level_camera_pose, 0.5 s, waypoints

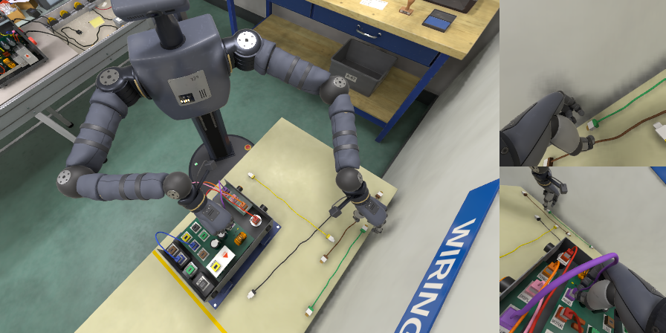R -134 736 159, 5 100 -3, 78 -6 -62, 0, tips 15 39 125, 16 54 126, 6 45 63, -10 43 56, -22 42 51. L 334 830 162, 12 99 -10, -75 16 65, 27, tips 15 -18 124, 15 -76 125, 6 -44 74, -10 -40 66, -21 -39 59. Base. Camera 862, -7 90 43, 100 8 0
R467684290505600497578494438000t500500500i500500500m500500500r500500500l500500500 L583707291512599490425516565027t500500500i500500500m500500500r500500500l500500500 B500500500

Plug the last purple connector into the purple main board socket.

R465677288505600497578494438013t499489499i499512499m500499508r500498508l501497507 L585713290512599490426516565018t500494500i501505499m500501500l500500501
